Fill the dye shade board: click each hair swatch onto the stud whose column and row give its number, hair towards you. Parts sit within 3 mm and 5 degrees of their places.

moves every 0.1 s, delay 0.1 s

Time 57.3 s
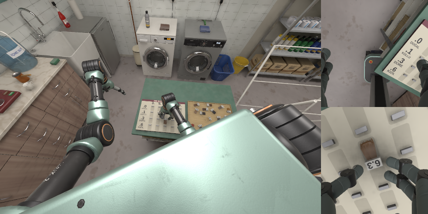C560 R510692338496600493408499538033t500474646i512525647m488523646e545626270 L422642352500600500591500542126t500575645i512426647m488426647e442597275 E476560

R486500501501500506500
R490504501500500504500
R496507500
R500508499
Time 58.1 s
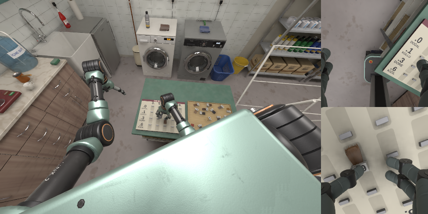C560 R505694340490599494408493538032t500476644i512526647m488524646e544626273 L422642352500600500591500542126t500575645i512426647m488426647e442597277 E476560

Rt500497502
hold
R501508500t500497503
R501502499
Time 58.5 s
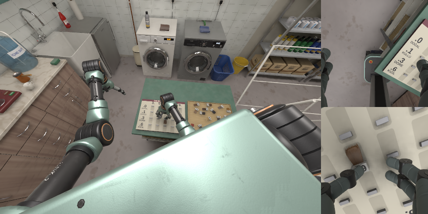C560 R505694340491599493408494539032t500475644i512526647m488524646e544626273 L422642352500600500591500542126t500575645i512426647m488426647e442597277 E476560

R502496499t500496503
R506491499501501501500
R514487499501504500500
R531487498500511498500t500501499
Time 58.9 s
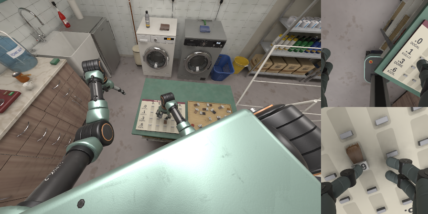C560 R506691339490599494408493540036t500472647i512526647m488524646e546626269 L422643352500600500591500542126t500575645i512426647m488426647e442597275 E476560

R549490498500517496500
R565493499500522494500
R575494500501526493500t500501499
R579496500502529492500
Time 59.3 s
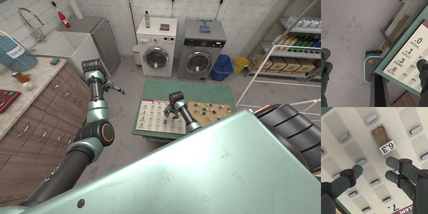C560 R528688340496600496421499562034t500473646i512526647m488524646e568626269 L422642352500600500591500542126t500575645i512426647m488426647e442597276 E476560

R578497500502529492500
R579498499503529492500
R579499499504528493500
R577501499505528493500
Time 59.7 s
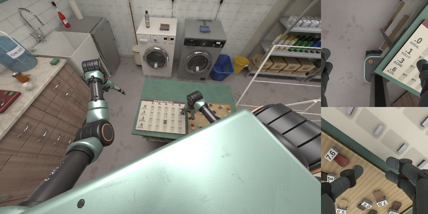C560 R561687340506600500453503588034t500474645i512526647m488524646e597614270 L422642352500600500591500542126t500575645i512426647m488426647e442597275 E476560

R576503499505528493500
R571504499505526494500
R564505499505523495500
R548505499505517496500
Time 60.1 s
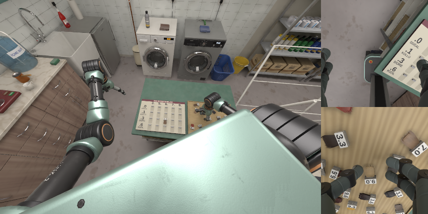C560 R591689340515599503490499599034t500474645i512526647m488524646e615597273 L422642352500600500591500542126t500575645i512426647m488426647e441597276 E476560

R530504499504511497500
R513502499502505499500
hold
hold
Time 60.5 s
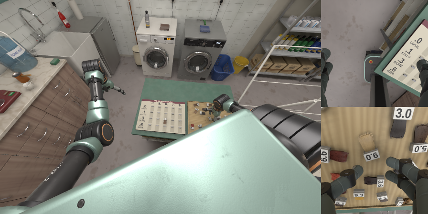C560 R603691341518598504504495600034t500474645i512526647m488524646e617593274 L421642352500600500591500542126t500575645i512426647m488426647e441597276 E476560

hold
hold
hold
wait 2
R498505498
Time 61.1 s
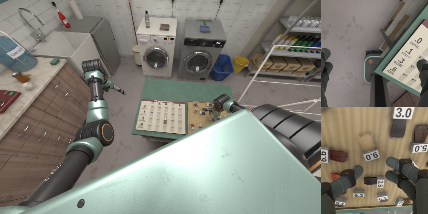C560 R603691341518598504504495600034t500474645i512526647m488524646e617594273 L422642352500600500591500542126t500575645i512426647m488426647e441597275 E476560

R498512498
R499515498
R500514498500500499500
R500511498
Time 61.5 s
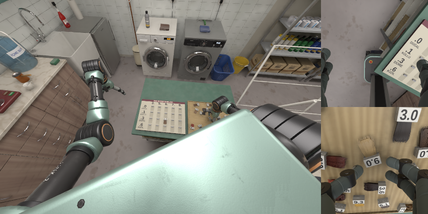C560 R602697341518598504504495600034t500474645i512526647m488524646e613600272 L422642352500600500591500542126t500575645i512426647m488426647e441597276 E476560

R500507498
hold
R500500499
hold
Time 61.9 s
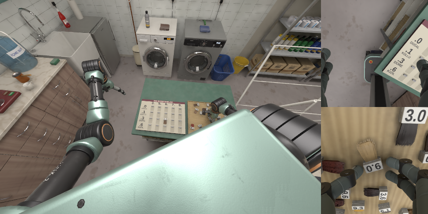C560 R603699341519598504504495600034t500474645i512526647m488524646e611601272 L422642352500600500591500542126t500575645i512426647m488426647e441597276 E476560

hold
Rt500504500i500495499m500497500
Ri500494499m500496500
Rt500505500
Rt500505500i500495500m500496500
Rt500502500i500499500m500499500
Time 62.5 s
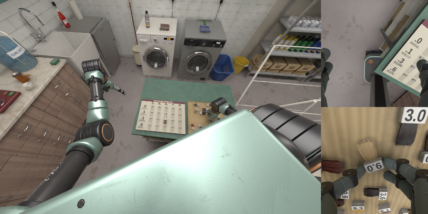C560 R603699341519598504504495600025t500479645i512520646m488520646e611602272 L422642352500600500591500542126t500575645i512426647m488426647e441597276 E476560

Rt500509497i500493498m500494498
R499497499t500516493i500487495m500489496
R500489499i500486495m500489496
R499479499t500513495i500485495m500492498
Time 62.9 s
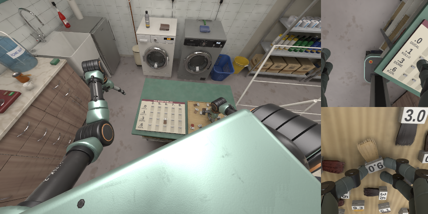C560 R603697340519598504504495600016t500483644i512521647m488511643e612600272 L422642352500600500591500542126t500575645i512426647m488426647e441597275 E476560

R495475501500497500500t500510497m500497500
R488478503500493501500t500508498i500485496m500500501
R473483510500483501500t500507498i500487496m500502501
R457487517500473500500t500505498i500489497m500503501
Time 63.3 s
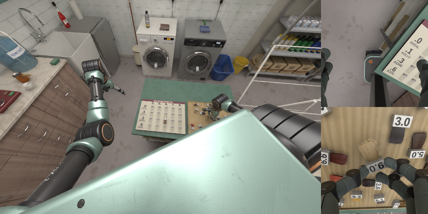C560 R597689343518598506492495600015t500483644i512521647m488509643e615596273 L421642352500600500591500542126t500575645i512426647m488426647e441597276 E476560

R442491524500465500500t500504498i500490497m500504501
R432494528500459500500t500502499i500491497m500505501
R429498528500457500500i500492498
R428500526500456500500t500504499i500490497m500502501
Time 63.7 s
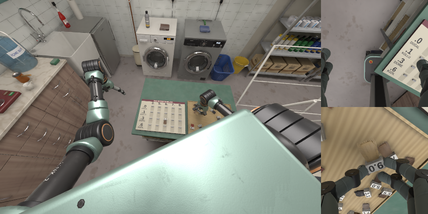C560 R571687354512598514441495580019t500481644i512521647m488514644e597613274 L422642352500600500591500542126t500575645i512426647m488426647e441597276 E476560

R433503523499459500500t500507498i500489497m500499500
R438506521500462500500t500508498m500498500
R454507514500472500500
R471506508500482500500i500488497m500498500
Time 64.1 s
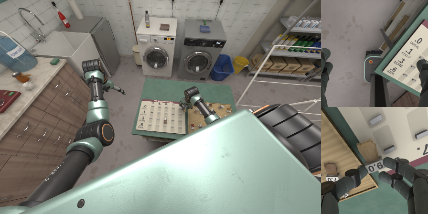C560 R547689362503598517409496541018t500482645i512521647m488513644e575622279 L422642352500600500591500542126t500575645i512426647m488426647e442597275 E476560

R487503503500491500500t500506498i500490497m500499500
R496500500t500505498i500491497m500501500
Rt500503499i500492497
Rt500502500i500492498m500503501
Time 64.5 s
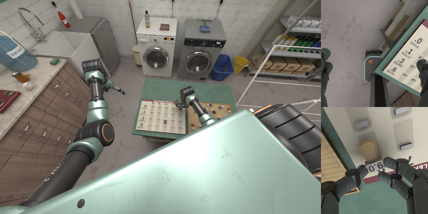C560 R543690364502598517406496534018t500482645i512521647m488513644e571623280 L422642352500600500591500542126t500575645i512426647m488426647e442597275 E476560

R500499498500501501500i500493498
R501504499500503504500t500504499i500492498
R502508499500505506500i500493498
R503510498499504505500i500494498m500501500
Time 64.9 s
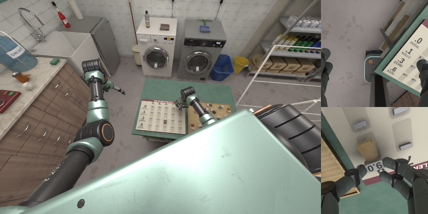C560 R543692364498599517408492537020t500480646i512520647m488515645e573623280 L422642352500600500591500542126t500575645i512426647m488426647e442597275 E476560

R502509498t500503499
R500507499m500501500
R499506499
Rt500504499
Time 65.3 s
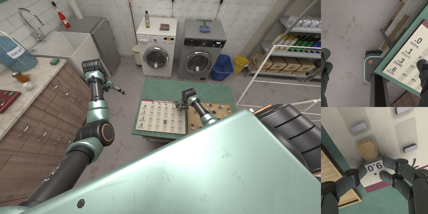C560 R543696363496599516408490539020t500480646i512520647m488516645e573623280 L422642352500600500591500542126t500575645i512426647m488426647e442597275 E476560

Ri500493498
Rt500505499m500499500
hold
Rt500503499i500494499
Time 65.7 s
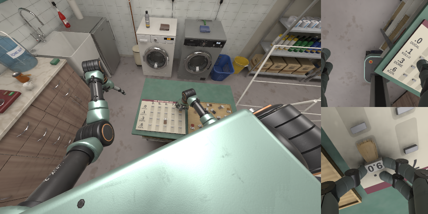C560 R544696364496599516408490539020t500481646i512520647m488515645e573623280 L422642352500600500591500542126t500575645i512426647m488426647e442597275 E476560

Rt500501500i500498500m500501500
Rt500499500i500501500
R500498499t500497500i500502499m500503500
R500497499t500496500i500503499m500504500
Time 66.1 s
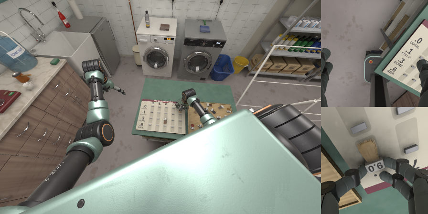C560 R544696364496599516408490539022t500480646i512522647m488516645e573622280 L422642352500600500591500542126t500575645i512426647m488426647e442597275 E476560

R499494499t500495500i500504500m500505500
R499490499t500495500m500506501
R497489499t500497500i500501500m500506501
R495489500
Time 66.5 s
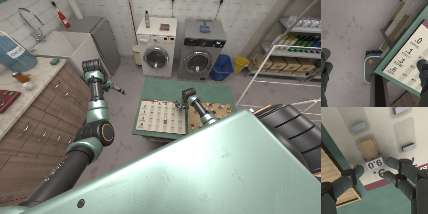C560 R543694364496599516408490539031t500475646i512525647m488521646e574622280 L422642352500600500591500542126t500575645i512426647m488426647e442597275 E476560

R488493502
R484496503500500499500
R485500503
R489503502
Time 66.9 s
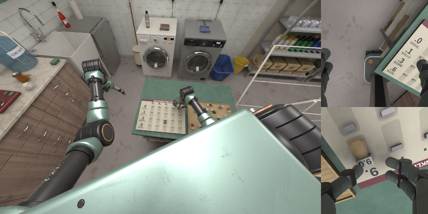C560 R538692365497599516408491539033t500474646i512525646m488524646e569623282 L422642352500600500591500542126t500575645i512426647m488426647e442597275 E476560

R495506500
R500508499
R502510498
R501512498
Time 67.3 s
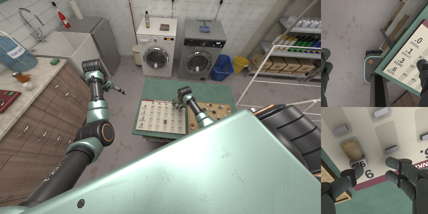C560 R537693366498599517408492539032t500476645i512525646m488524646e567623283 L422642352500600500591500542126t500575645i512426647m488426647e442597276 E476560

R501512499t500498501
hold
Rt500496502
hold
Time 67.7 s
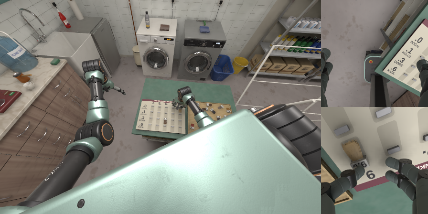C560 R538694367499599516408493539031t500476644i512525646m488524646e566623284 L422642353500600500591500542126t500575645i512426647m488426647e442597277 E476560

R500509499t500495503
R500503499
R501497499
R505492498500503502500t500496503
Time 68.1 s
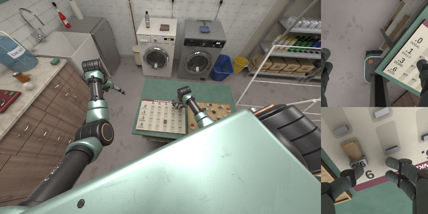C560 R537693366498599516408492539033t500474646i512525646m488524646e567623283 L422642352500600500591500542126t500575645i512426647m488426647e442597276 E476560

R511487498500507501500t500496502
R524485496499515501500t500501500
R537488495498524500500t500503498
R550492495497532500500
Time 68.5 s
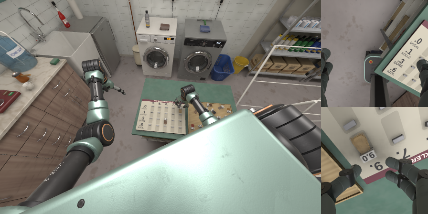C560 R546688365500599514418492557035t500472647i512525646m488524646e575621282 L422642352500600500591500542126t500575645i512426647m488426647e442597275 E476560

R557494496497538499500
R560496497497541498500
R560498497498541498500
R561500496499541497500
